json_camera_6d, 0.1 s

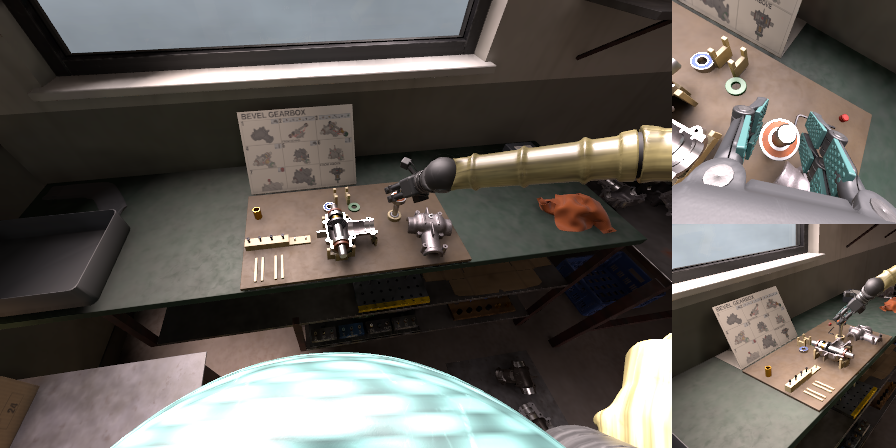R 205 -106 898, -26 6 96, 92 -30 26, 50. Base. Head -2 49. Camera 735, 0 -66 -75
{"arm": {"position": [0.205, -0.106, 0.898], "rotation": [-0.302, -0.953, -0.018, 0.918, -0.296, 0.265], "gripper": 0.050}, "base": [0.000, 0.000, 0.000], "head": [-0.031, 0.851]}

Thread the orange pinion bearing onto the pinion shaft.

{"arm": {"position": [0.205, -0.082, 0.926], "rotation": [-0.301, -0.953, -0.020, 0.918, -0.296, 0.265], "gripper": 0.039}, "base": [0.000, 0.000, 0.000], "head": [-0.030, 0.851]}
